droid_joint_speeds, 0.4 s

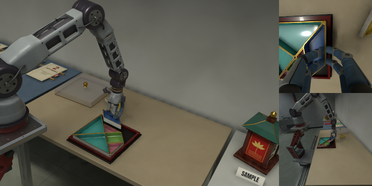R joints 7 60 96 -2 26 -12, 711 -73 72, -4 -1 -100, 99 11 -4, 0, tips 19 -6 146, 18 6 146, -18 6 146, -18 -7 146. Torso joints 594. Base. Camera -315 -974 1027, 70 51 -51, 63 -77 9

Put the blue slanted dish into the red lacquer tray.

[0.02, 0.03, 0.01, 0.08, -0.07, -0.16, 1.00, 0.000, 0.000, 0.000, 0.000, 0.000, 0.000, 0.000, 0.000, 0.000, 0.000, 0.000, 0.000, 0.000, 0.000, 0.000, 0.000]
